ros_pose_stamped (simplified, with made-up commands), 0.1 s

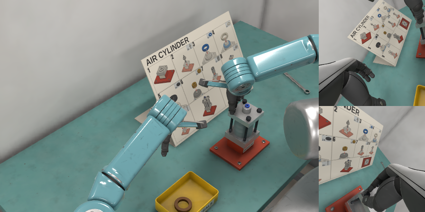R 534 -69 171, 0 0 -100, 58 -82 0, 6, tips 16 31 124, 16 60 125, 7 45 62. L 525 190 172, 0 0 -100, -96 28 0, 57, tips 15 -10 124, 21 -83 126, 4 -83 125. Base. Camera -159 616 1005, 64 -40 -66, -52 -85 0
right_pose: {position: {x: 0.5343, y: -0.0694, z: 0.1705}, orientation: {x: -0.953, y: -0.303, z: 0.000, w: 0.001}}
right_gripper: {position: 0.0063}
right_thumb: {thumb_x: 0.0157, thumb_y: 0.0311, thumb_z: 0.1236}
right_index: {index_x: 0.0159, index_y: 0.0596, index_z: 0.1246}
right_middle: {middle_x: 0.0066, middle_y: 0.0451, middle_z: 0.0623}
left_pose: {position: {x: 0.5253, y: 0.1896, z: 0.1722}, orientation: {x: -0.599, y: 0.801, z: 0.000, w: 0.001}}
left_gripper: {position: 0.0575}
left_thumb: {thumb_x: 0.0152, thumb_y: -0.0103, thumb_z: 0.1244}
left_index: {index_x: 0.0215, index_y: -0.0828, index_z: 0.1255}
left_middle: {middle_x: 0.0041, middle_y: -0.0828, middle_z: 0.1252}
base: {forward: 0.0000, left: 0.0000, turn_left: 0.000}

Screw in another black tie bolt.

right_pose: {position: {x: 0.5349, y: -0.0695, z: 0.1705}, orientation: {x: -0.837, y: -0.547, z: 0.000, w: 0.001}}
right_gripper: {position: 0.0058}
right_thumb: {thumb_x: 0.0155, thumb_y: 0.0317, thumb_z: 0.1235}
right_index: {index_x: 0.0159, index_y: 0.0595, index_z: 0.1245}
right_middle: {middle_x: 0.0065, middle_y: 0.0446, middle_z: 0.0627}
left_pose: {position: {x: 0.5256, y: 0.1893, z: 0.1721}, orientation: {x: -0.599, y: 0.801, z: 0.000, w: 0.002}}
left_gripper: {position: 0.0581}
left_thumb: {thumb_x: 0.0153, thumb_y: -0.0102, thumb_z: 0.1244}
left_index: {index_x: 0.0214, index_y: -0.0830, index_z: 0.1255}
left_middle: {middle_x: 0.0041, middle_y: -0.0829, middle_z: 0.1252}
base: {forward: 0.0002, left: 0.0000, turn_left: 0.000}
